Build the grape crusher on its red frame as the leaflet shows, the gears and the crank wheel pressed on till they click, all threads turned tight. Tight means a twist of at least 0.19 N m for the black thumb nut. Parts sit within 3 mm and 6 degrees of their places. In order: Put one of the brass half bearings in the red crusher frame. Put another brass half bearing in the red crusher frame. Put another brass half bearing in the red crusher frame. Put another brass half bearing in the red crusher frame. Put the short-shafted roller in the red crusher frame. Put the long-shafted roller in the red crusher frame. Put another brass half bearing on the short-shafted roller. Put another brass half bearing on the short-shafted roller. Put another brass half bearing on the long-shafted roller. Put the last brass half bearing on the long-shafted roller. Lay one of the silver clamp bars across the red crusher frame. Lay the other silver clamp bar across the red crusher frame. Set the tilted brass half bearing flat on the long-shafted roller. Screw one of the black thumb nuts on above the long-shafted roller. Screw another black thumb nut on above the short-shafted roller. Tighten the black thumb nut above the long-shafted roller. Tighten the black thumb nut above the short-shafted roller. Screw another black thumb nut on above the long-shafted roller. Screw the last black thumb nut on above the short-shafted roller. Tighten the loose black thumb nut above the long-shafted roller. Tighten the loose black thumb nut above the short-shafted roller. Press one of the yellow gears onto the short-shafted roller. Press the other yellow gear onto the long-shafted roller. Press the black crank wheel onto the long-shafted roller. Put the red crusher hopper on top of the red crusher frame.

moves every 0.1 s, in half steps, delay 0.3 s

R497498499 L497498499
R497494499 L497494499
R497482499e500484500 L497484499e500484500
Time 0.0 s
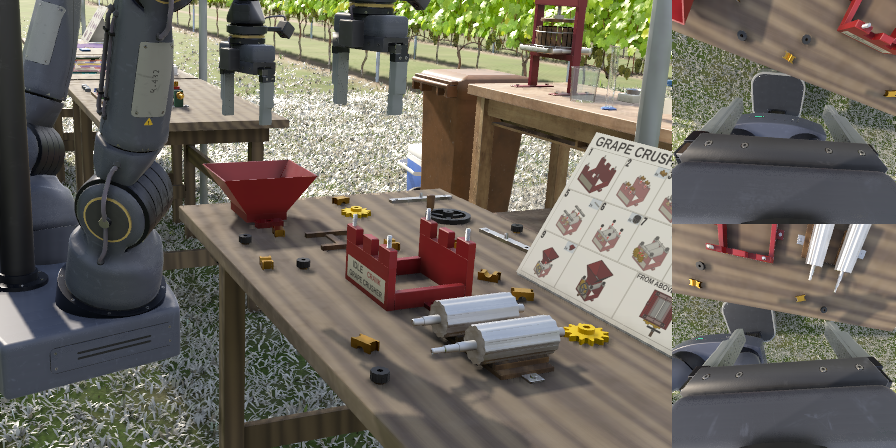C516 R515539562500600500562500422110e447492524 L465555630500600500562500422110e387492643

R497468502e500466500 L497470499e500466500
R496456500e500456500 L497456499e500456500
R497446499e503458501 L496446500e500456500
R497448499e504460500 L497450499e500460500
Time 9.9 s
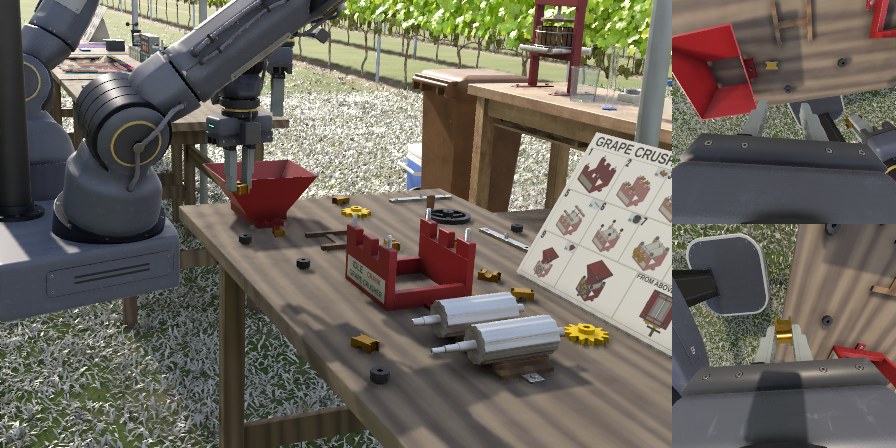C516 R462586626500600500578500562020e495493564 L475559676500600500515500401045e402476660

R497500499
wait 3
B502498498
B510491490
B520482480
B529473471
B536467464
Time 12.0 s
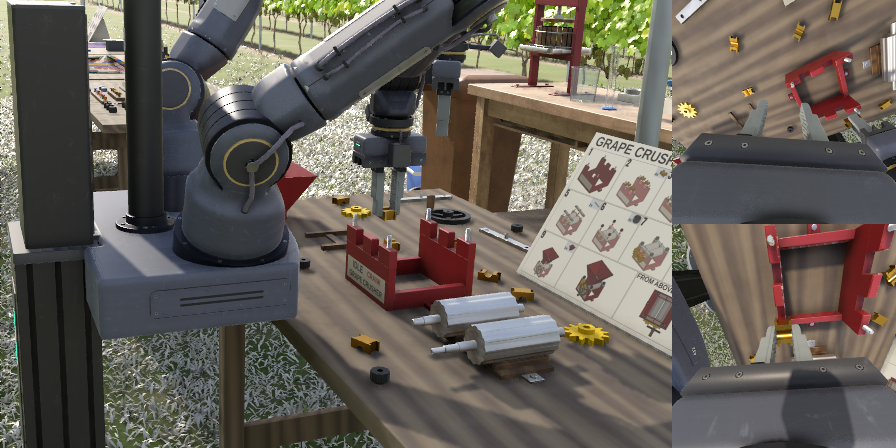C516 R526586594499600501592500538020e541493525 L552559637499600500487500401045e477475643

hold
hold
hold
R494506502 L503508508
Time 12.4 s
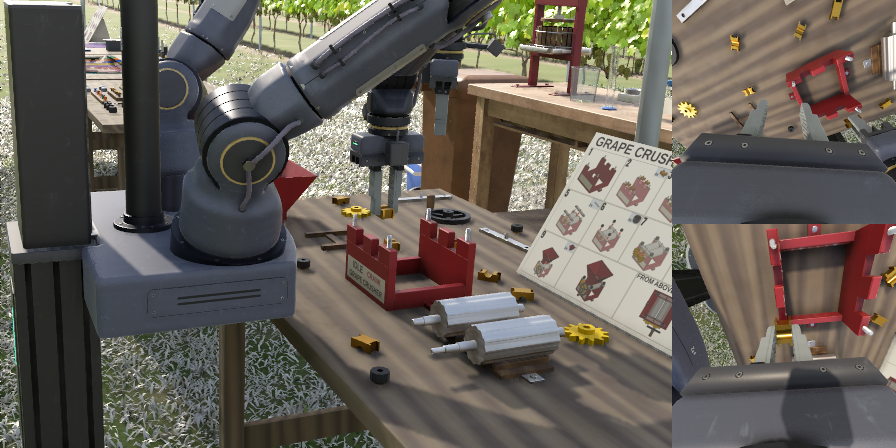C516 R525586594500600500592500539020e541493525 L552559638500600500487500401045e477476643

R491516501 L508522516500502500500
R494530502500498500500 L518540531
R497540499 L525554543500504500500
R497536499 L533574559500504500500
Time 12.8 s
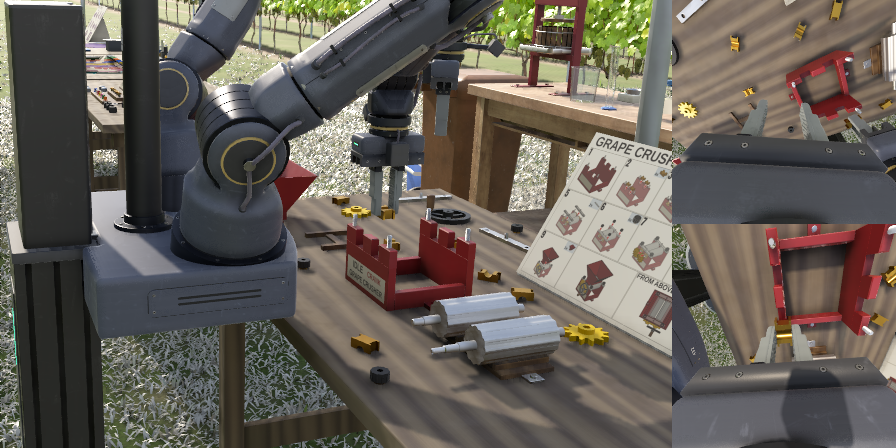C516 R525586594500600500592500538020e541493526 L552560638500600500487500401045e478476643

R497524499 L540588570501506497500
R498510501 L541596576501506497500
L540594574500506500500
R497498499 L541598576500506500500
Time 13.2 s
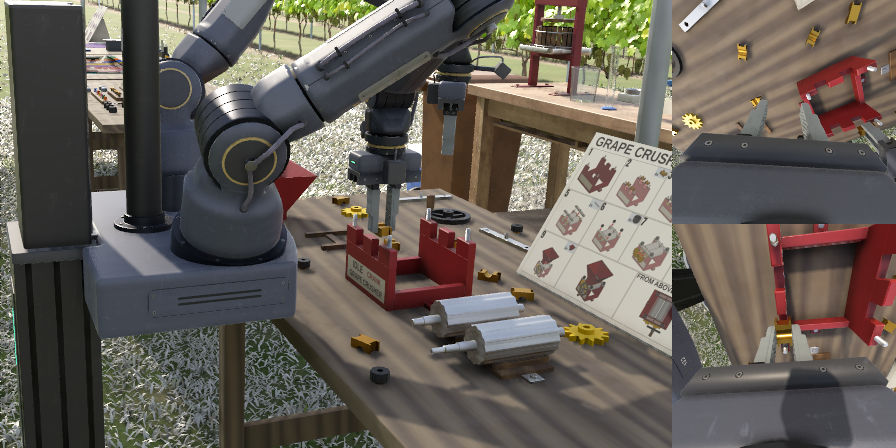C516 R525594594500600500592500539020e543497529 L558572648499600500485500401045e486483647

L540596570501506497500
L531586552501506497500
L519574533502504499500
L509552513
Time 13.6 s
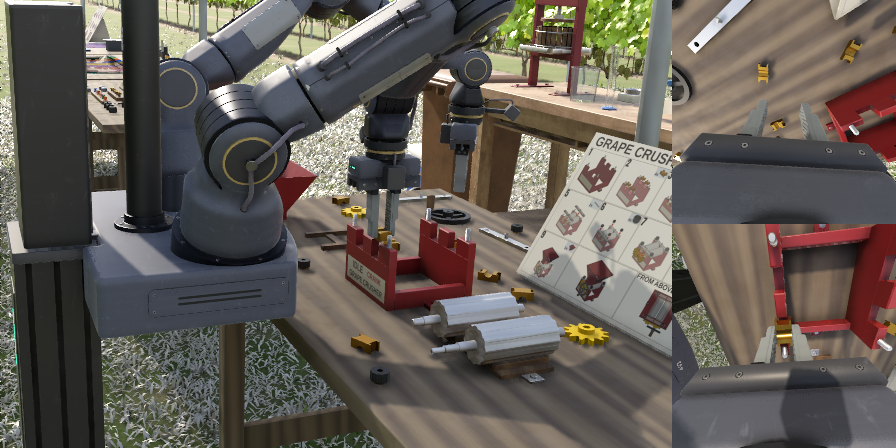C516 R525596595500600500592500539020e543497530 L567593664499600499480499402045e498500654

L500534504
L500516500
hold
hold
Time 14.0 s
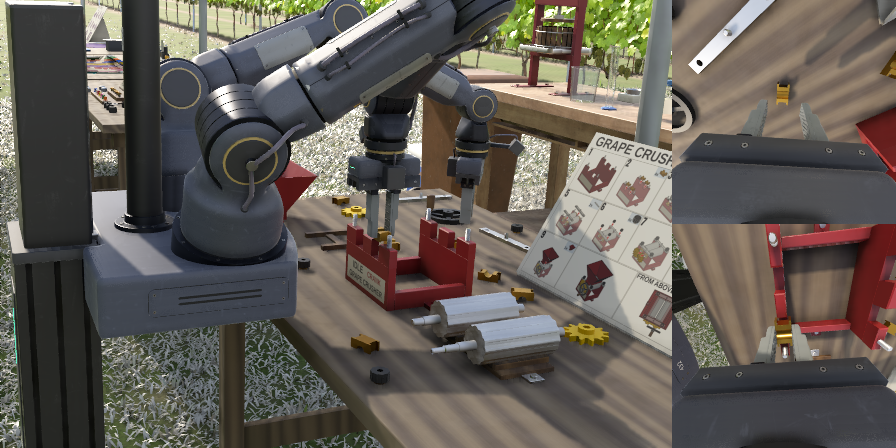C516 R524596595500600500592500539020e543497530 L572610672499600500477500403045e504515657

hold
hold
R497504499496500498500 L496508498
R497506499492500495500 L494520499
R498506501 L496538500500498500500
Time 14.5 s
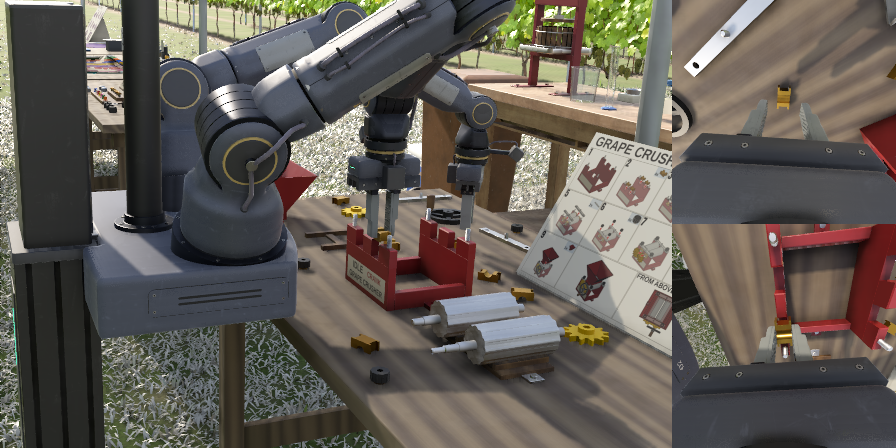C516 R524596595500600500592500539020e543497530 L573612672500600500477500403045e504517657

R497504499 L497546502
R499504498 L496540500
R499506498 L497528499
R499506498 L499512498
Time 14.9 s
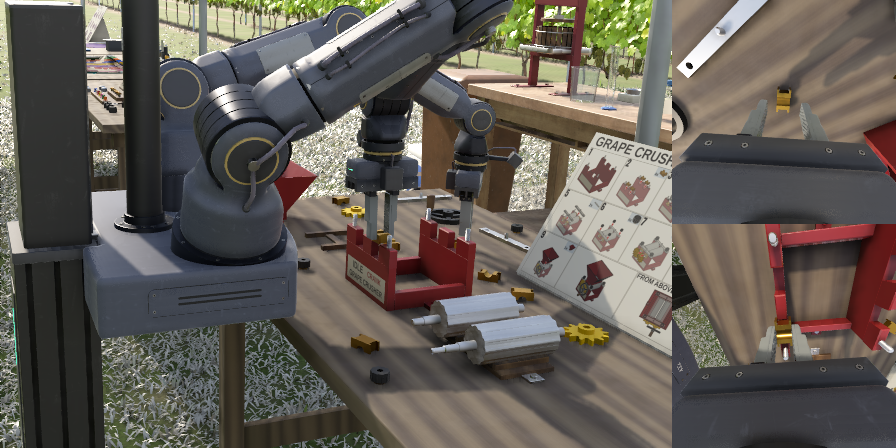C516 R524597595502600497592500539020e543498533 L572617673500600500478500403045e505519658

R499508498
R497514499
R497520499
R499520498
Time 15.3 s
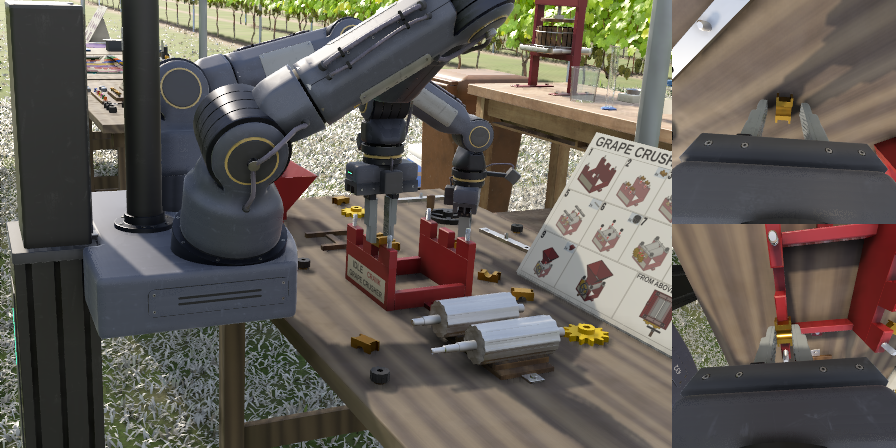C516 R524598595502600497592500539020e544498533 L572623673500600500478500402045e506524658

R499518498e510518505
R498512501
R498508501
R499504498
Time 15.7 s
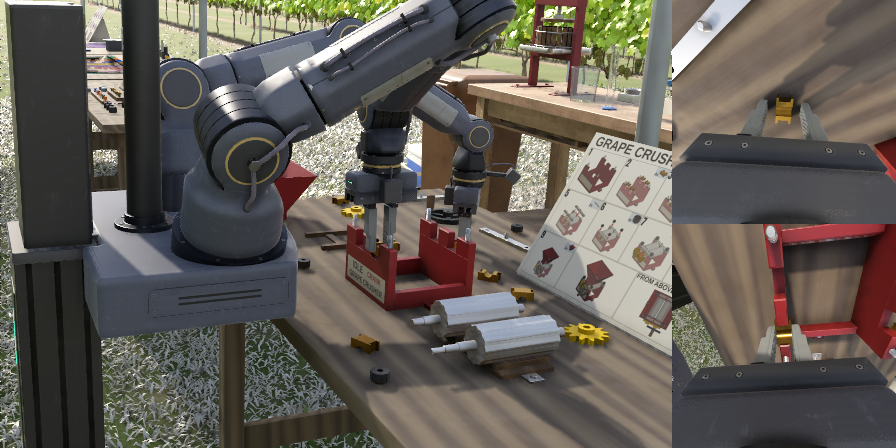C516 R524602595502600497592500539020e545500535 L572623673500600500478500402045e506524658

hold
hold
R499504498499502498524 L497498499500498500460
L497498499500500500460
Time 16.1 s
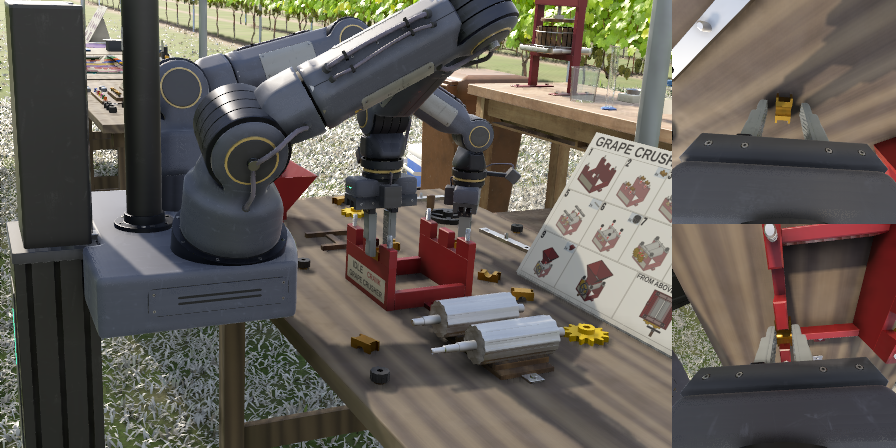C516 R524604595502600497592500539020e546502535 L572623673500600500478500402045e506523658

R499504498500500500500 L499498498500500500460
L499498498500500500460
L499498498500500500473
hold
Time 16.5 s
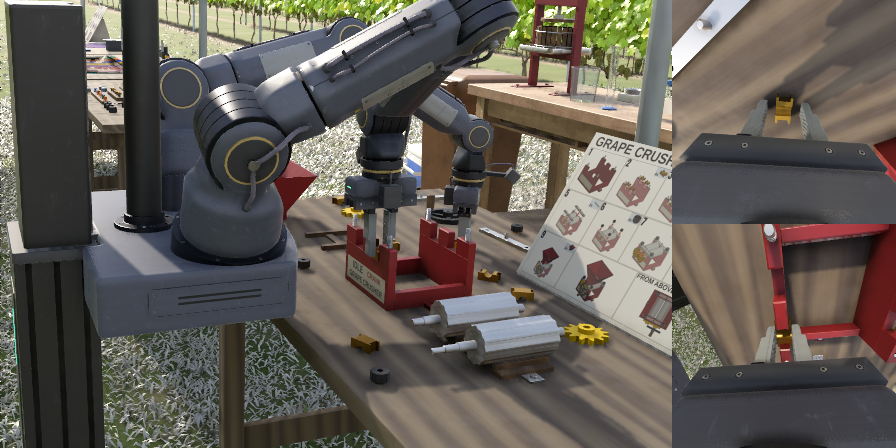C516 R524604595502600497592500539020e546502536 L572623673500600500478500402042e506524658

R497492499 L497490499
R497482499 L497478499
R498462501500502500500 L499454498500506500500
R498442501500504500500 L499430498500516500500
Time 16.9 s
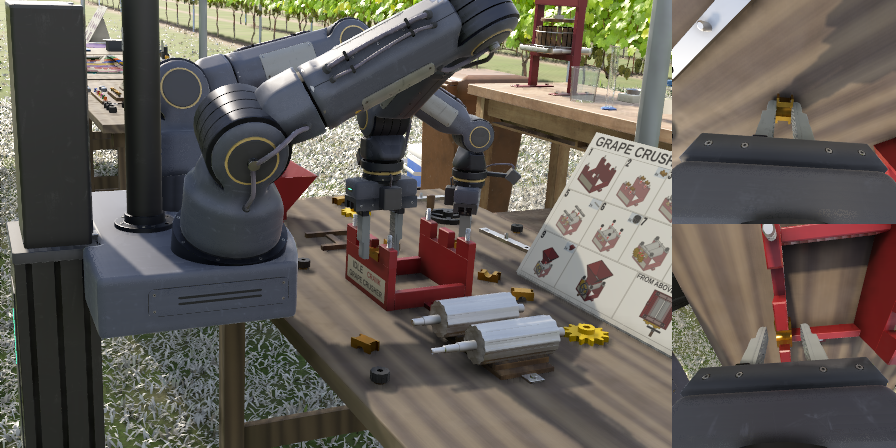C516 R524605595501600497592500539044e546502536 L572623673500600500478500402021e507524658

R520434494502510499500 L492412488500528500500
R558438482503520501500 L484400467500540500500
R587454473503526501500e496492434 L475408438500548500500
R603474468503526501500 L464430407500550500500
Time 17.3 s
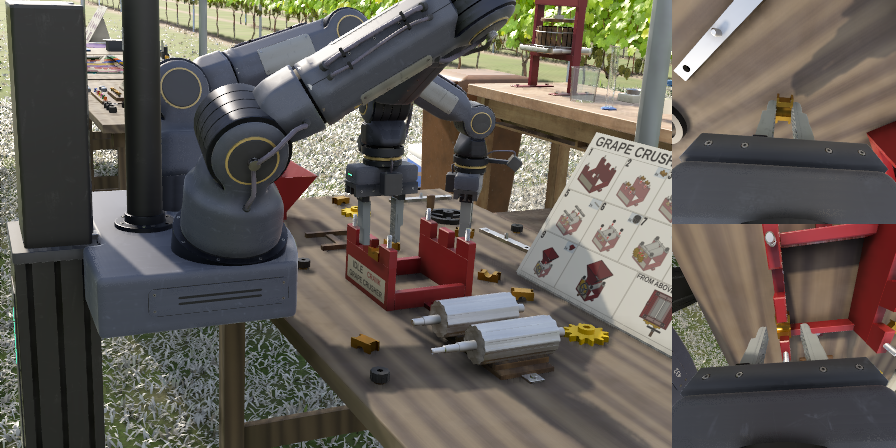C516 R524597595502600497593500538044e543498533 L572614673500600500473500404021e505518658

R587504473503524501500 L456454386500548500500
R551538484503520501500 L452466384500546500500
R522550493500516500500 L451472382498546501500
R503538498500510500500 L452476384498544501500
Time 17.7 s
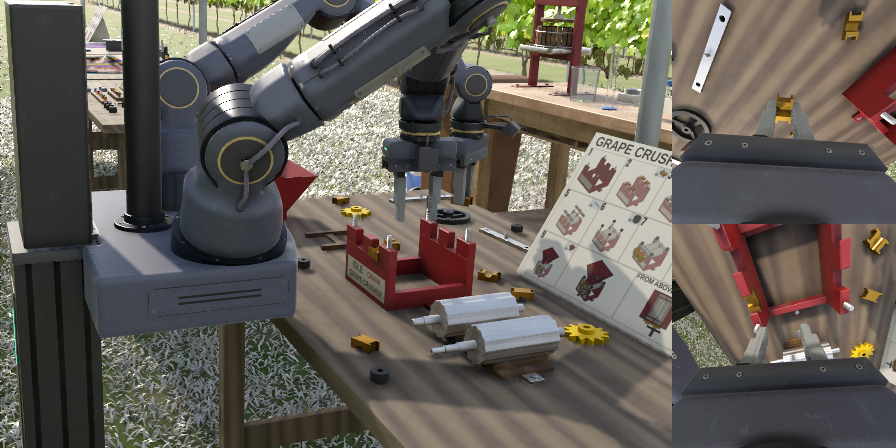C516 R541587590501600499598499521044e541494520 L567596660500600500442500418021e497500655

R497524499 L458488396500542500500
L468512428500536500500
L482528457498526501500
L492534484498512501500
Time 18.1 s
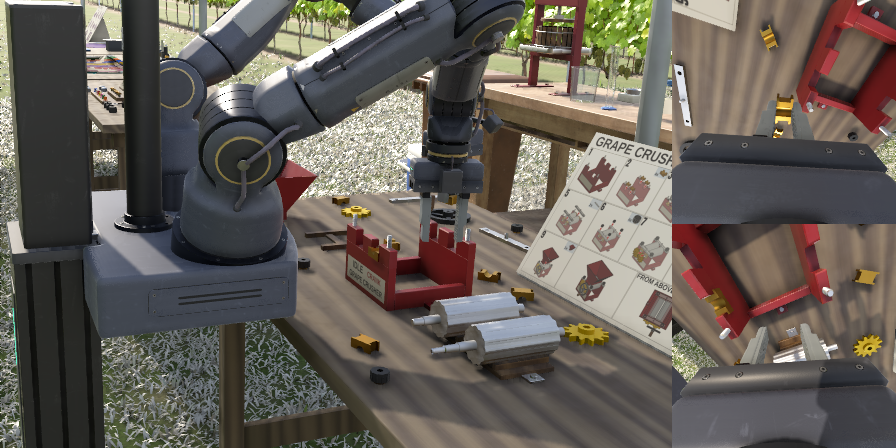C516 R549596588500600500600500509044e544499520 L557590634500600500418500443021e491488647

L496524498500504500500
L498510501
hold
hold
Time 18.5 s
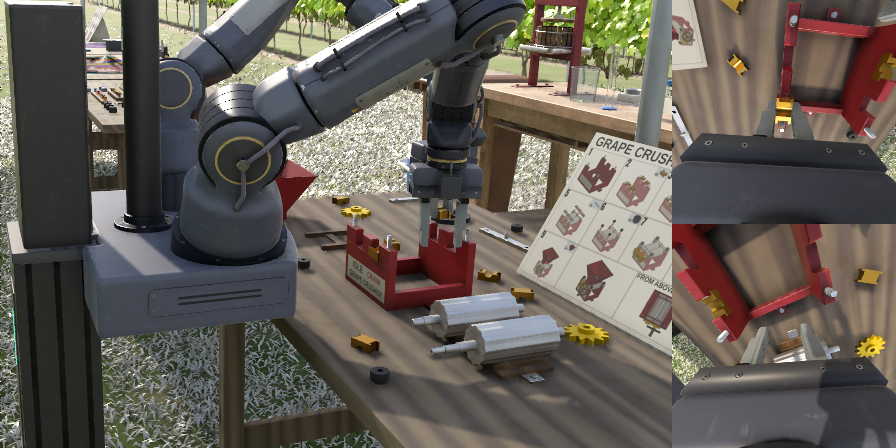C516 R549597588500600500600500509044e545499520 L552594623500600500408500460021e493489645

L497498499
hold
L497500502
L497502502
L497504502
L498504501
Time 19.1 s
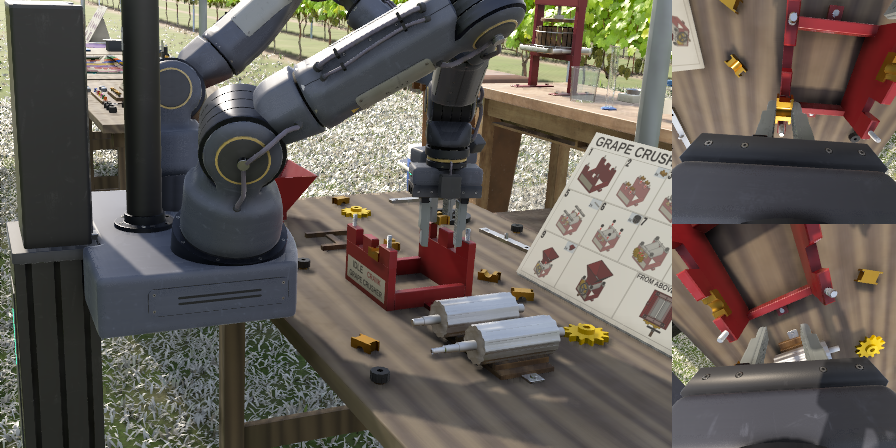C516 R549597588500600500600500509044e545499520 L552596623500600500408500461021e494489644

L498504501
L497504499
L497506499
L497512499
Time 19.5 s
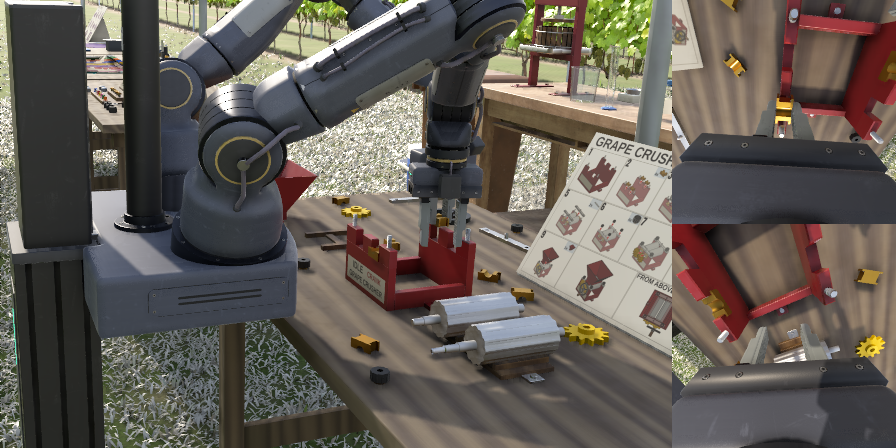C516 R549597588500600500600500509044e545499520 L552597624500600500408500461021e494490645

L498518501
L498520501
L498518501
L497516499
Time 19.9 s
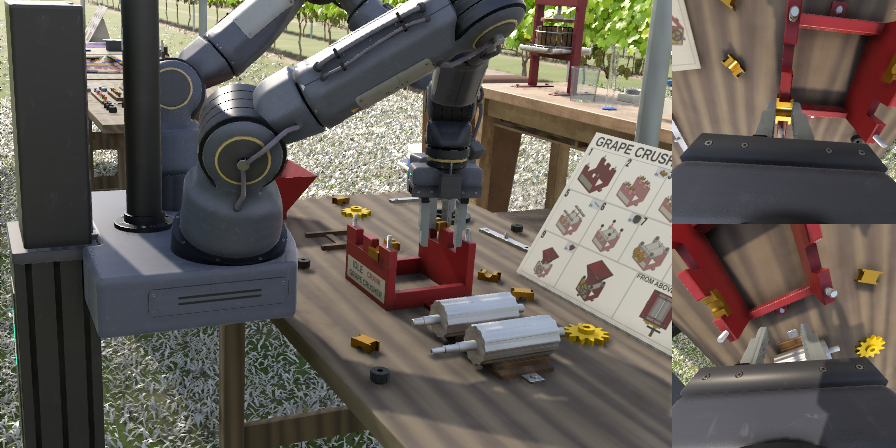C516 R549597588500600500600500509044e545499520 L552600624500600500408500461021e495491644

L497512499
hold
L500500500
hold
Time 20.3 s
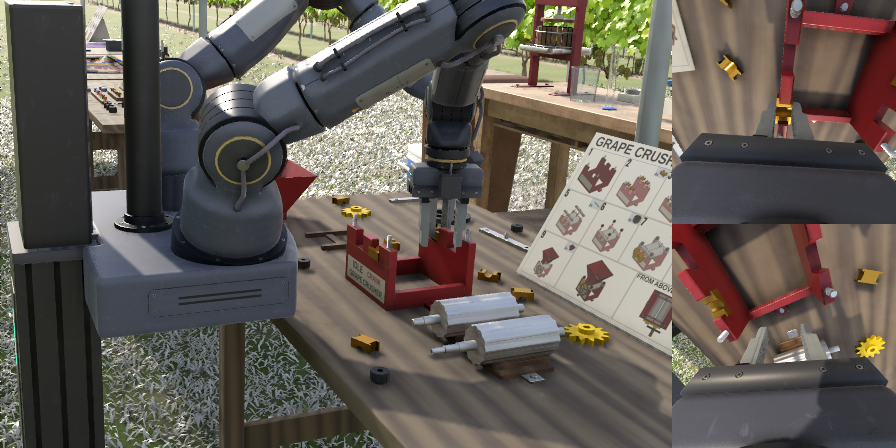C516 R549597588500600500600500509044e545499520 L552604624500600500408500461021e497493644

L497498499
hold
L497498499500500500524
hold
hold
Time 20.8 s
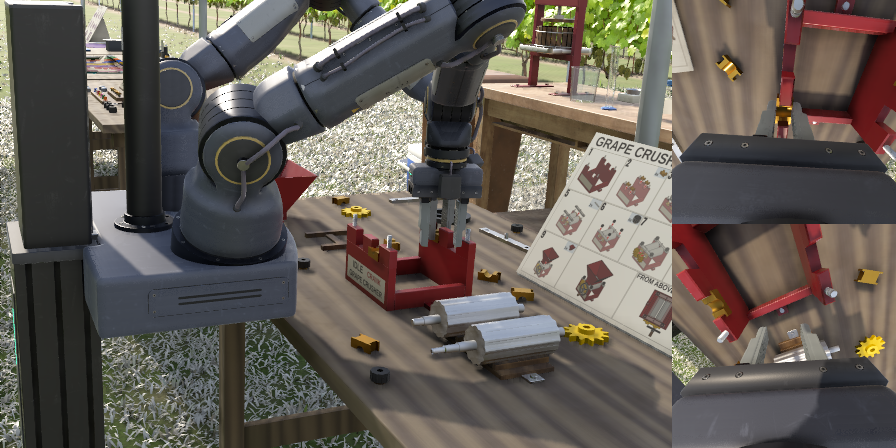C516 R549597588500600500600500509044e545499520 L552604624500600500408500461021e497493644

hold
hold
hold
L498492501
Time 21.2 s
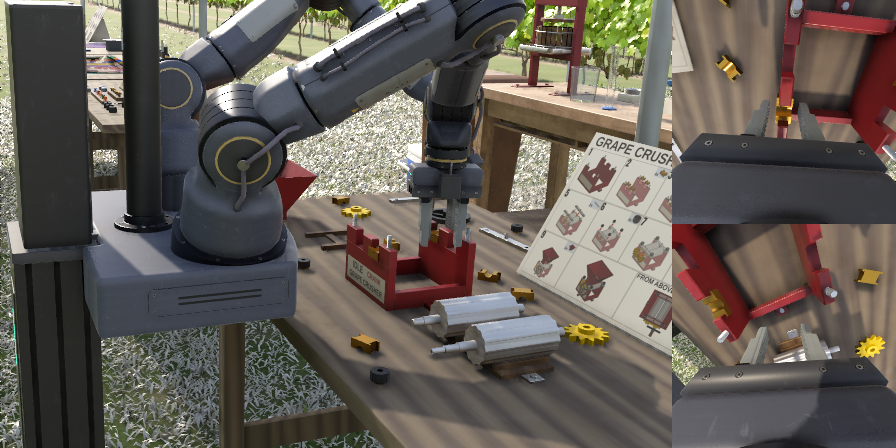C516 R549597588500600500600500509044e545499520 L552604624500600500408500461045e497493644

L498478501
R498490501500498500500 L497458502
R498476501500492500500 L494438506499502498500
R505460508500482500500 L485446536500504500500
R516448525500468500500e501502502 L468482580500504500500
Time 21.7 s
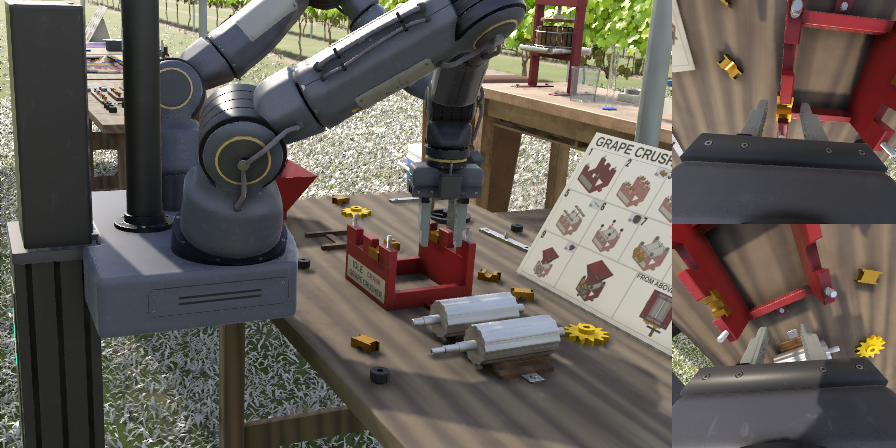C516 R549597588500600500600500509044e545499520 L552602624500600500408500461045e496492644

R537456555500456500500e516522528 L456512613500504500500
R559484586500452500500e531548563 L454528622500506500500
R578504607500448500500e535568592 L453534623500506500500
R581516612502446499500e527576606 L452538618500504500500
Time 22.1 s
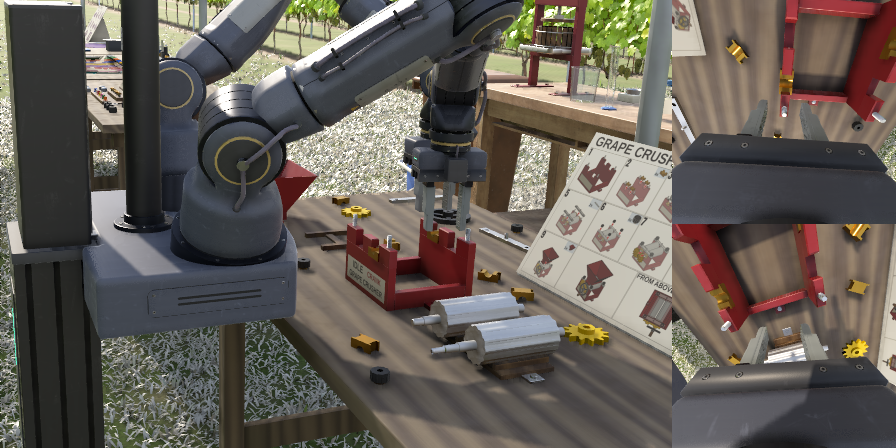C516 R551589590500600500597500523044e544498519 L549593633500600500407500463045e488487650

R578532607501444497500e516582611 L459542602502504499500
R567554595501442497500 L471546573502504499500
R547574567501448497500 L483546540501504502500
R524586530501458497500 L492538514
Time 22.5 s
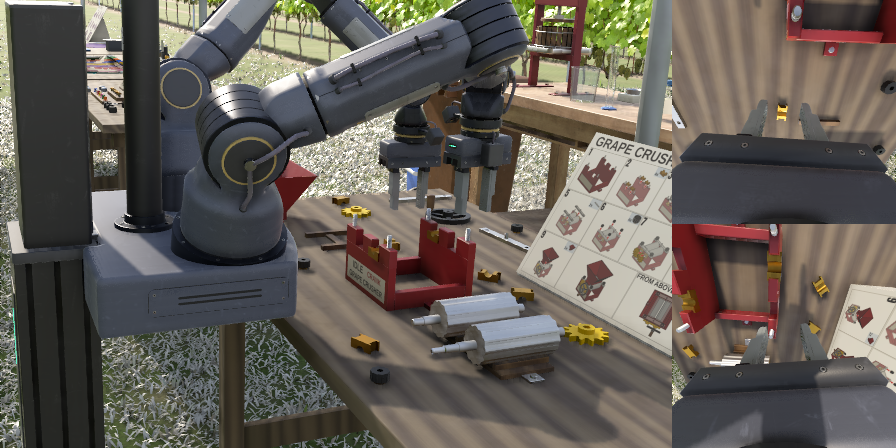C516 R566588611499600500581501558044e550511537 L539601659500600500406500466045e481489663

R509580506502470499500 L497524499
R502558499502484499500
R499532498501494497500 L498500497
R498514497
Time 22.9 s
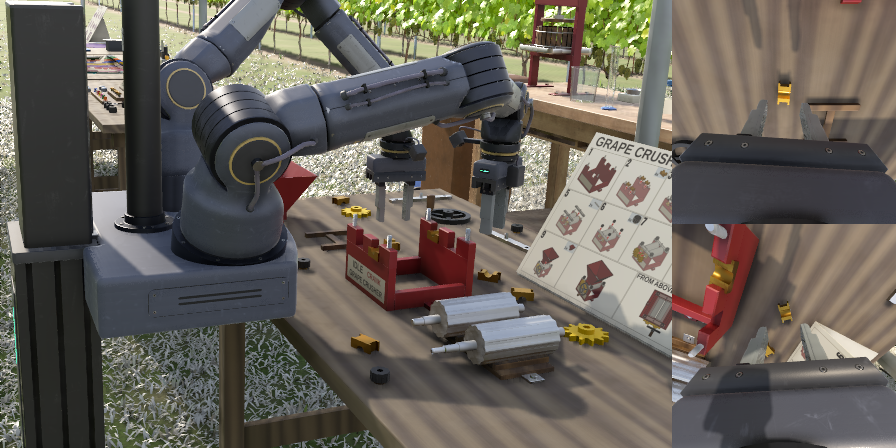C516 R577603626499600499554501584044e551527554 L535610670500600500405500469045e481495669

R498502497502500499500
R499498498
hold
hold
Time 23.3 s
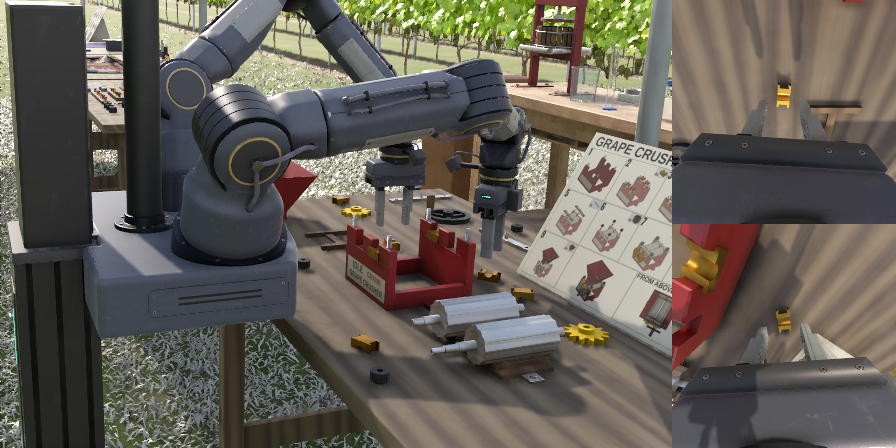C516 R577612626500600499547501588044e551532555 L535612670500600500405500469045e482495669

hold
R501496497
hold
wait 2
R498510497500498500500
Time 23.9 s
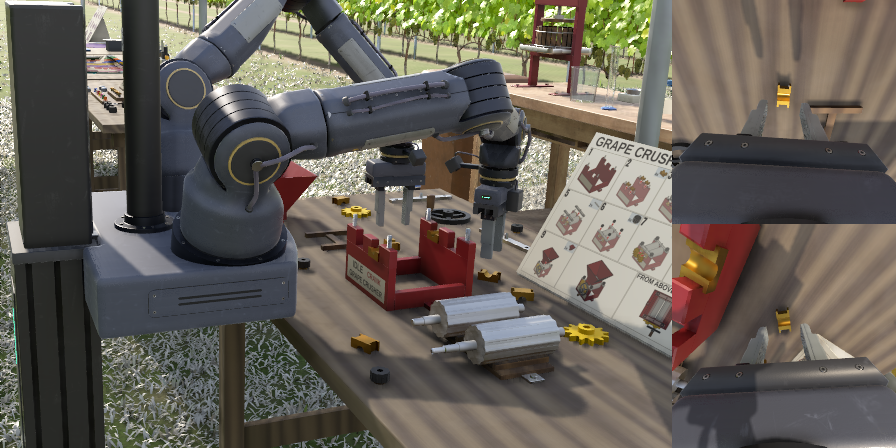C516 R577612626500600500547500588044e552532555 L535612670500600500405500469045e482495669

R498522497500496500500
R498538497500496500500e503532505
R499546498500496500500
R499540498
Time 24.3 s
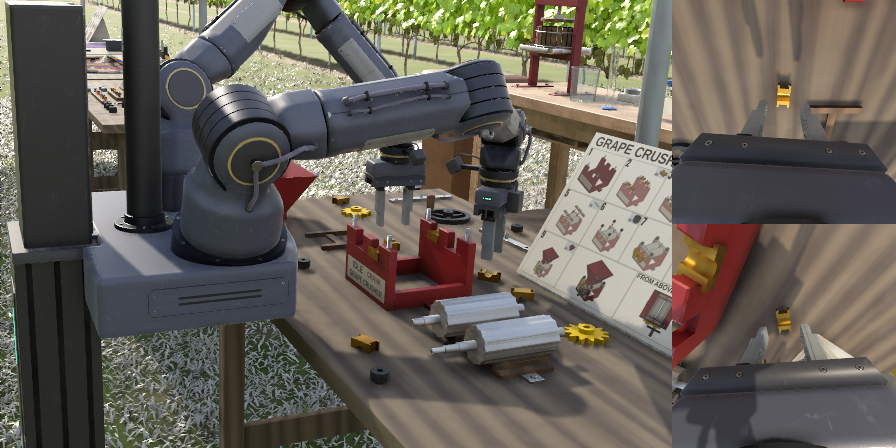C516 R577613626500600500546500589044e552532555 L535612670500600500405500469045e482495669

R497526499500498500500
R497512499 L499498498
hold
hold
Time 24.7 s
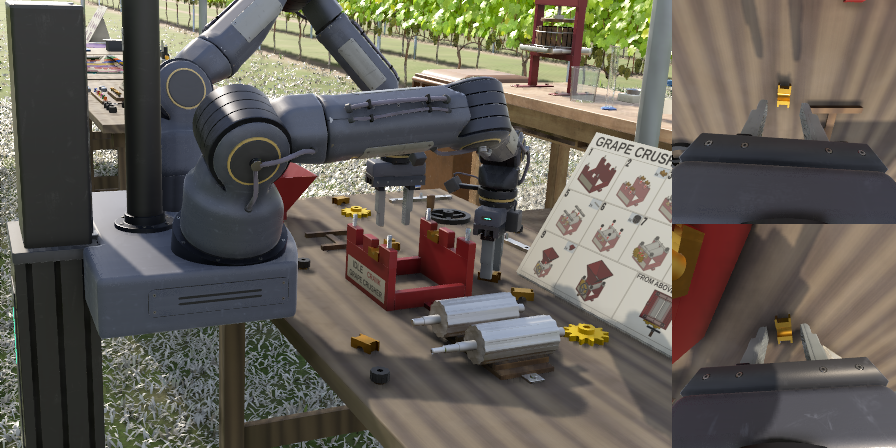C516 R578622626500600500544500590044e552538556 L535612670500600500405500469045e482495669

hold
R498498497500500500460
R498498497500500500460
R499498498500500500460
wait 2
R499498498502500499470
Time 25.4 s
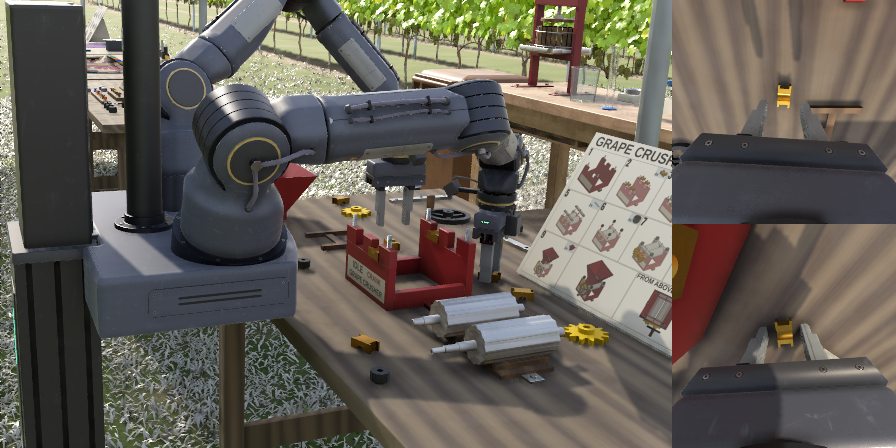C516 R577623626500600500544500590044e552539556 L535612670500600500405500469045e482495669

hold
hold
R499492498
R499478498
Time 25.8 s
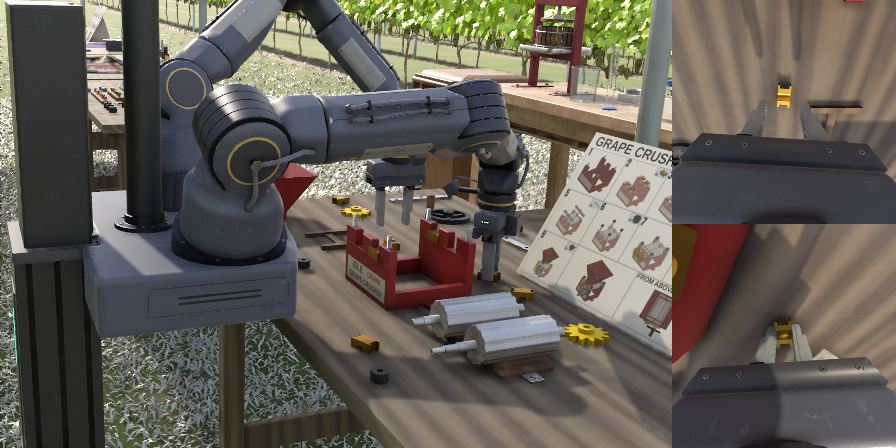C516 R577623626500600500544500590020e552539556 L535612670500600500405500469045e482495669

R495456496500508500500
R490434492500520500500
R477418479500534500500e502444470
R454408461500546500500e503430448
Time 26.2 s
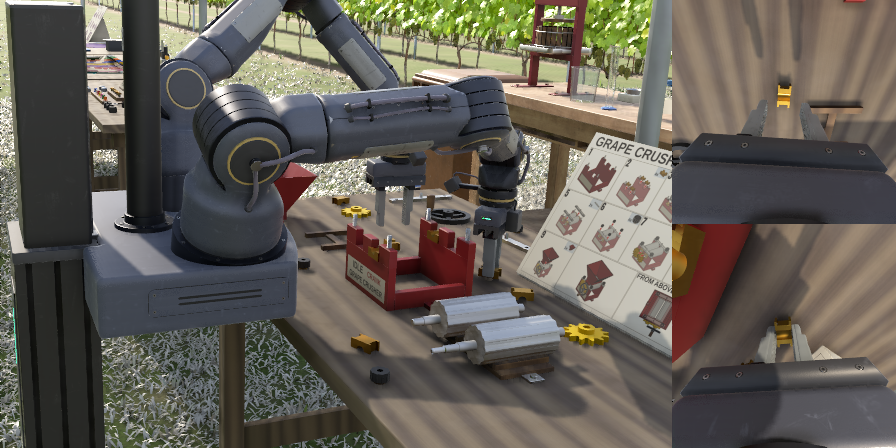C516 R578620626500600500544500590020e552538555 L535612670500600500405500469045e482495669

R437408443498554501500
R430412435499558503500
R436434444501554502500
R451472457498548501500
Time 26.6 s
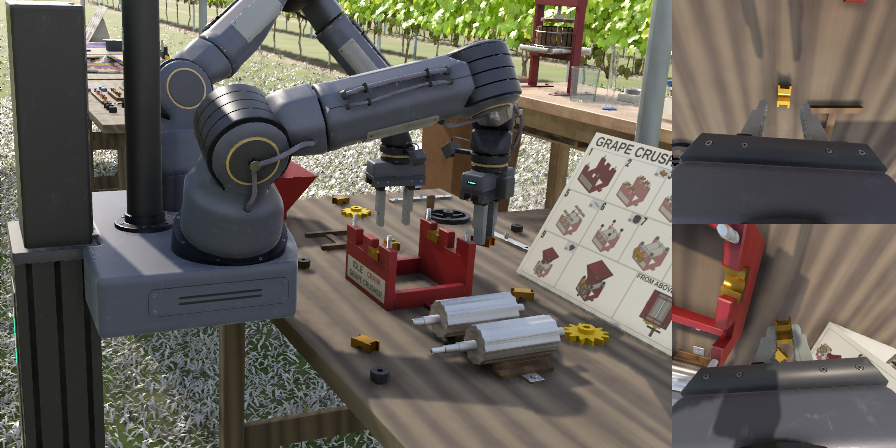C516 R571603620501600500568499574020e552525548 L535612670500600500405500469045e482495669

R471506473498534501500
R488524489501516502500
R498524497
hold
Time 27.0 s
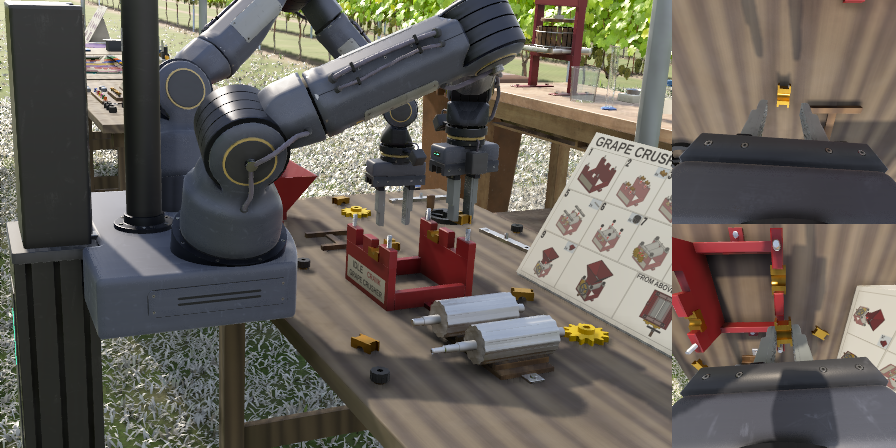C516 R559592610501600500590500543020e549509536 L535612670500600500405500469045e482495669

R497500499500500500500
hold
hold
R499500498 L499508498
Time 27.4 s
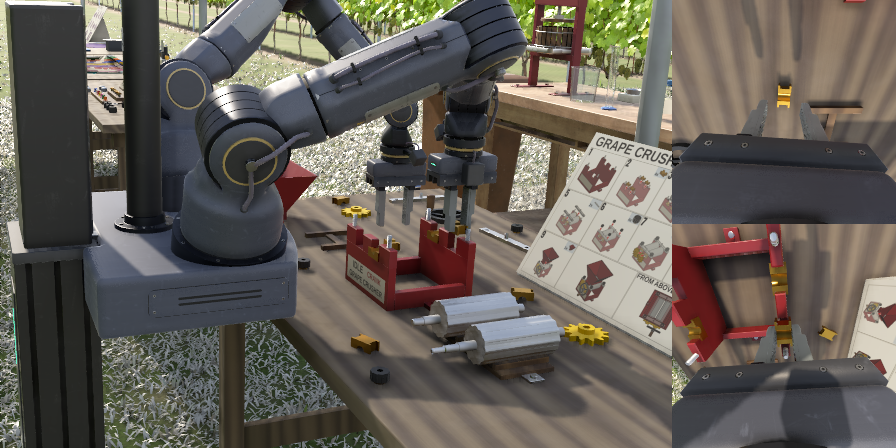C516 R558596609500600500592500539020e550510536 L535612670500600500405500469045e482495669

R499502498502500499500 L499520498500498500500
R499504498 L499536498
R497502499 L499546498
R497504499 L497542499
R497504499 L497526499
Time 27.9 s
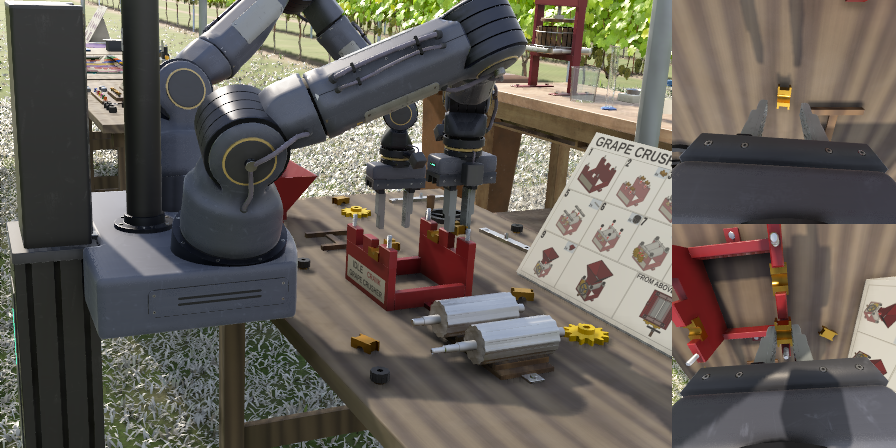C516 R558596609500600501592500539020e550510536 L535614670500600500405500468045e483497669

R499506498 L499512498
R499508498e507514500
R499514498
R499518498
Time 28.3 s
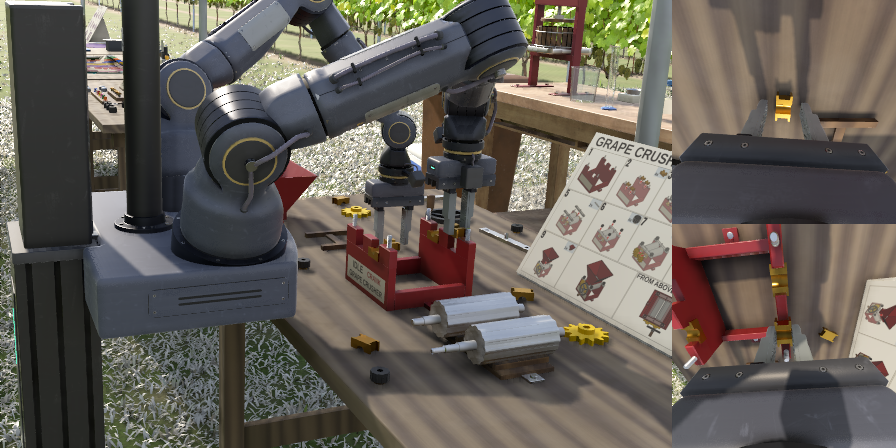C516 R558597609500600501592499539020e550510536 L535623670499600500405499468045e487502670

R499520498
R499518498
R499514498
R499508498
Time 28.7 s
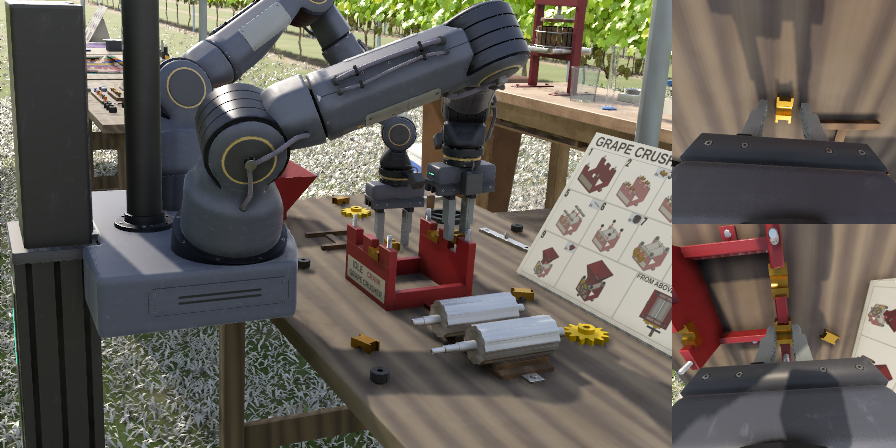C516 R558601609500600501592500539020e551513536 L535623670500600500405500468045e487502670

R499504498
hold
hold
R499498498500500500540 L499498498500500500460
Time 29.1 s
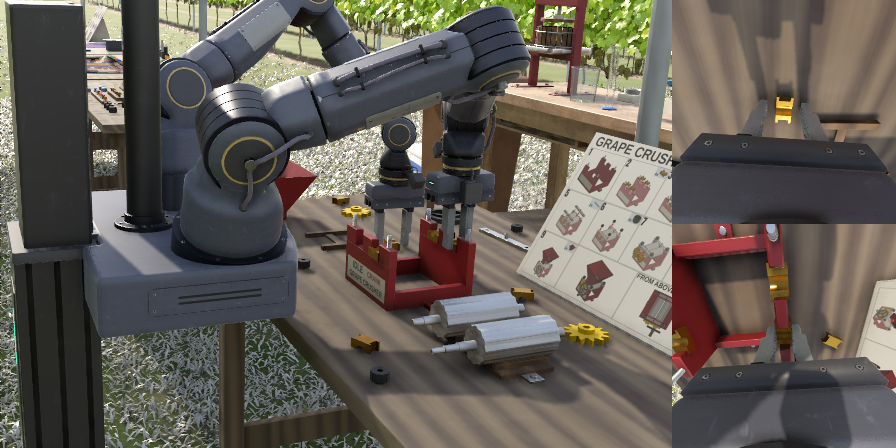C516 R558604609500600501592499539020e552514537 L535623670500600500405500468045e487502670

R499498498500500500540 L499498498500500500460
R497498499500500500540 L499498498502500499460
R497498499500500500540
R499500498500500500540
R499500498500500500537 L497500499500500500467
hold
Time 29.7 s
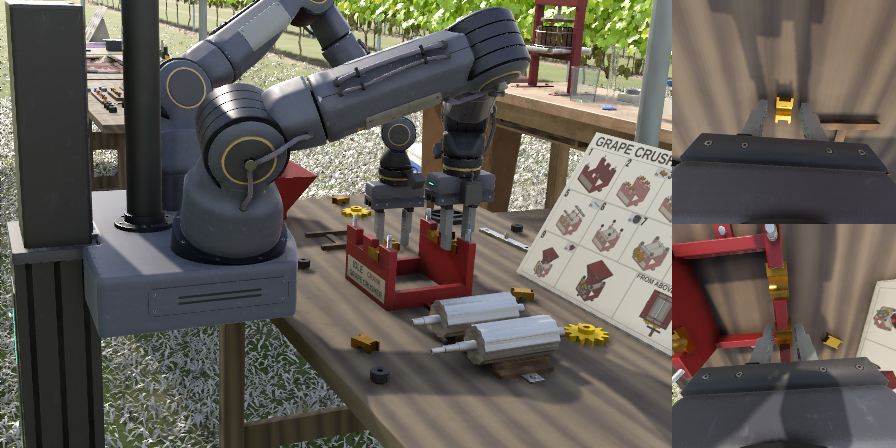C516 R558604609500600501592500539036e552514537 L535623670500600501405500468041e487502670

hold
hold
hold
R499496498 L499496498
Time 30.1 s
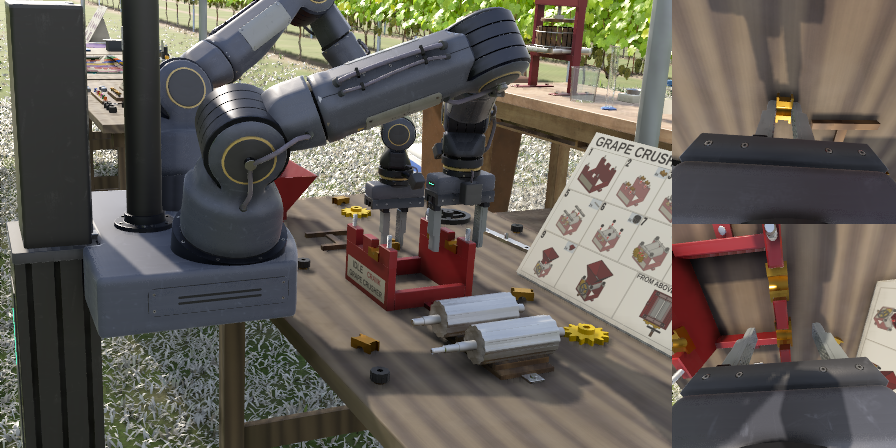C516 R558604609500600501592500539080e552514537 L535623670500600501405500468021e487502670

R499484498 L499484498
R498466497500504500500 L499464498499498498500
R497446495500516500500 L499436498
R499434487500534500500 L496412493500498500500
R500448455500556500500e484458456 L489398464
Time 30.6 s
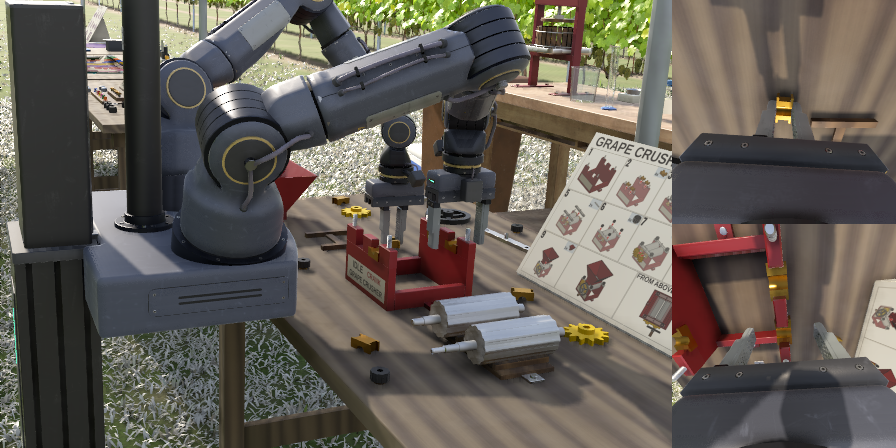C516 R558602609500600501592500539080e551514537 L535621670500600501405500468021e487501670

R502470421500572500500e481458434 L481400429500496500500
R502490399501578502500e476458425 L473426394
R502498395501578502500e472458426 L465454375498496501500
R504502391498580501500e465458427 L463468364498496501500
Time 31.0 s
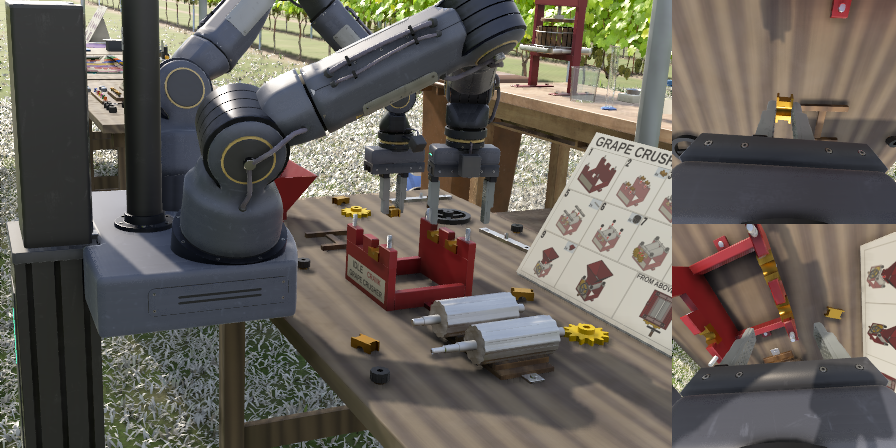C516 R558591602500600501600500507080e548505531 L534602665501600500406501466021e478490667

R502504395498576501500e463462434 L463474367500496500500
R501506393498578501500e459464439 L461478364
R502510399500578500500e459468448 L463480367500496500500
R500520426500566500500e475482468 L470500393
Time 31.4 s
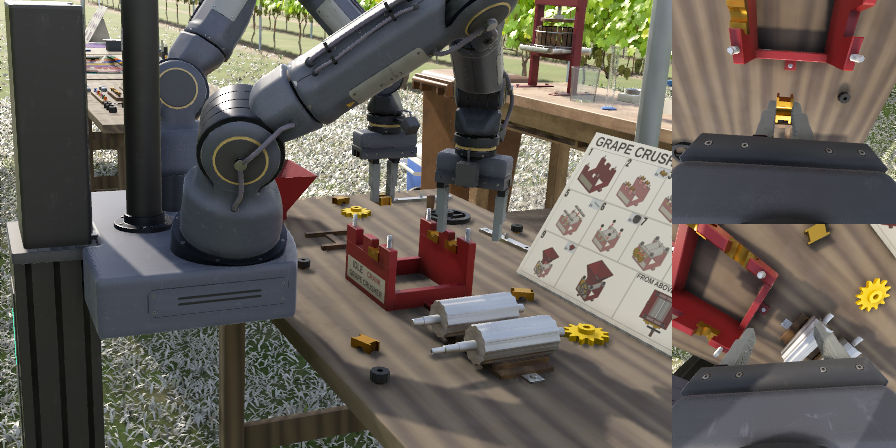C516 R559591580500600501587500450080e541495515 L526592638500600500407501463021e473478655

R499532451498554501500e492496488 L477520422498498501500
R500534478497532499500e508508502 L488532463498498501500
R500530496499514498500 L496532490
R497518502 L498520501
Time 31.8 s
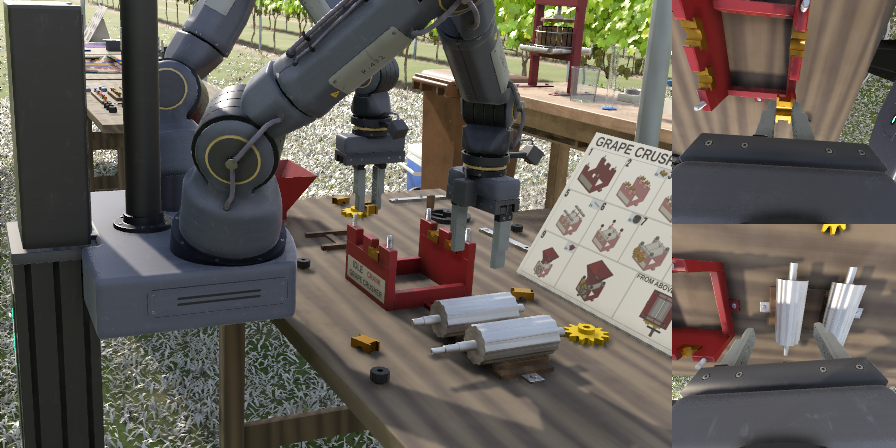C516 R559595560500600501549501413080e533489504 L519590612500600501408501461021e474473642

hold
R497498499500500500500
hold
hold
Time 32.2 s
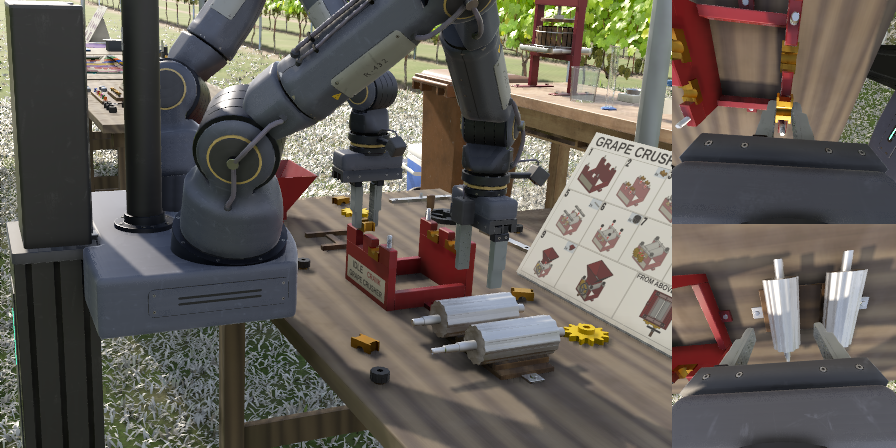C516 R559600559500600500539500408080e535490504 L518596609500600500408500460021e480476639

hold
R497498502
R498498504
L498500501
hold
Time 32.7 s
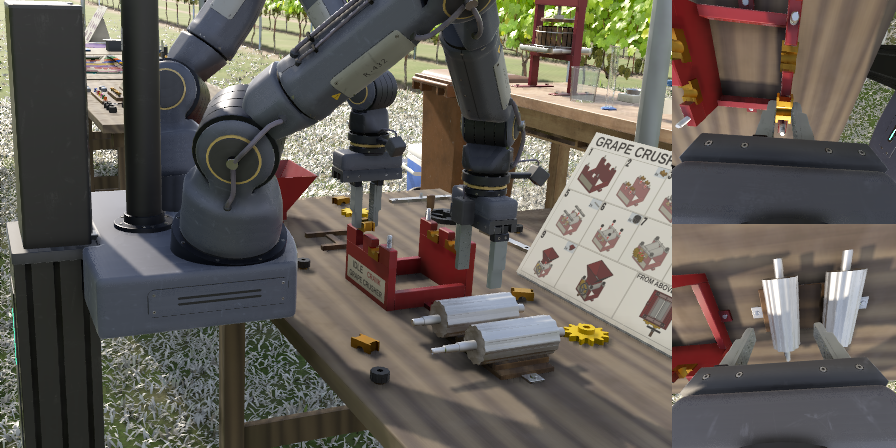C516 R559600559500600500539500408080e535490504 L518596609500600500408500460021e480476639

hold
hold
R497508499 L496500500
R497520499 L496502500
R497534499 L496504500
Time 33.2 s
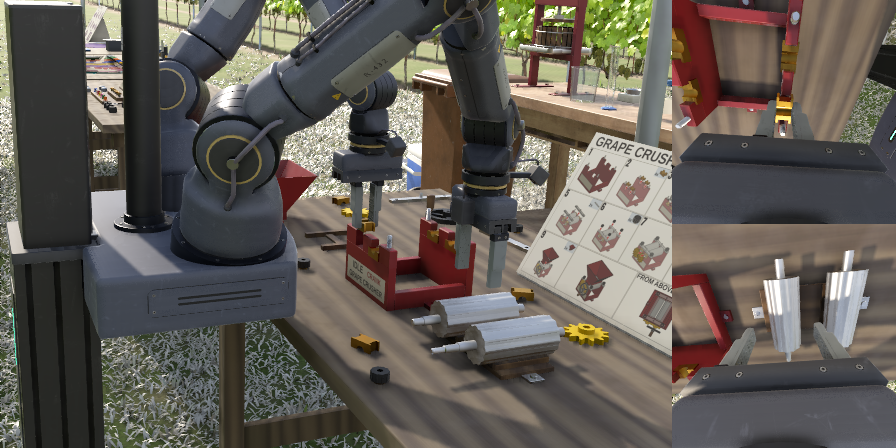C516 R559600559500600500539500408080e535490505 L518596609500600500408500460021e480476639

R499546498 L498504501
R500552500 L498504501
R498550501 L498504501
R497538499 L497506499
